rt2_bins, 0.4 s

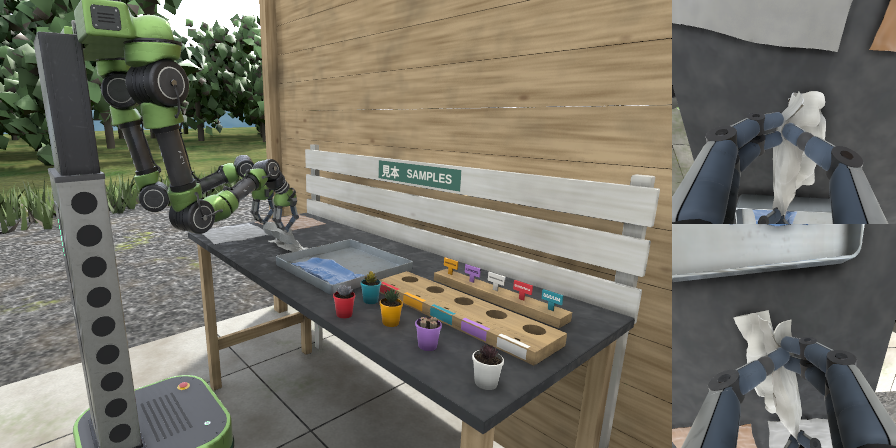R 530 -83 900, 0 0 -100, -100 0 0, 0, tips 0 -3 140, 12 5 144, -12 5 144. L 523 84 899, 0 0 -100, 100 0 0, 0, tips 0 7 142, 12 -9 144, -12 -8 144. Base. Camera -247 -1469 1320, 57 78 -25, 81 -59 -1

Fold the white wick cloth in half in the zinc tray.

0 129 128 131 128 128 128 255 128 128 128 128 128 128 128 128 128 128 128 130 128 128 128 255 128 128 128 128 128 128 128 128 128 128 128 128
